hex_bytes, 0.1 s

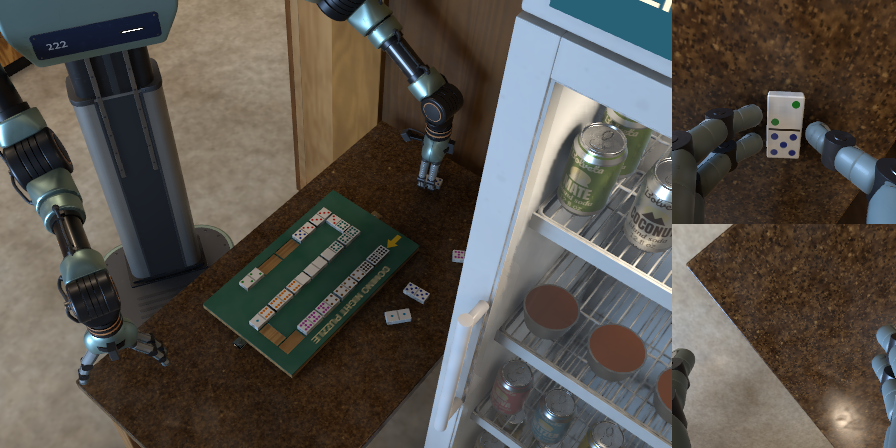R -395 1288 698, 0 100 0, 95 0 32, 126, tips 0 -75 146, 12 74 147, -12 74 147. L 225 1377 1249, 0 100 0, 40 0 92, 31, tips 0 24 145, 12 -24 146, -12 -23 146. Base. Camera 1398, 0 78 63, 100 0 0

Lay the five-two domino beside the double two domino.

800800800800800800000800800800800800800800800800800800800800800800CF7800800800800800800800800800800800800
